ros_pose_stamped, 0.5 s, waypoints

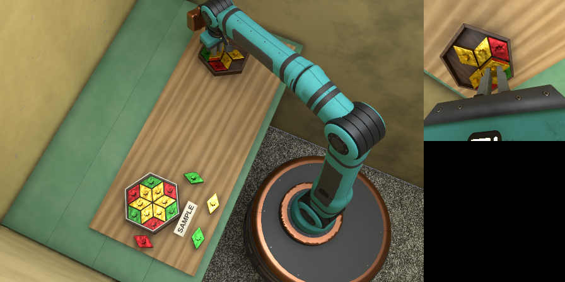R 645 -254 79, 0 0 -100, 41 91 0, 13. Camera 300 489 1403, 14 -31 -94, -89 -46 2
pose: {position: {x: 0.6451, y: -0.2542, z: 0.0791}, orientation: {x: -0.211, y: -0.977, z: -0.001, w: 0.002}}
gripper: {position: 0.0125}

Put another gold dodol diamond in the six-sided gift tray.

pose: {position: {x: 0.6446, y: -0.2533, z: 0.0714}, orientation: {x: -0.211, y: -0.977, z: -0.001, w: 0.002}}
gripper: {position: 0.0098}
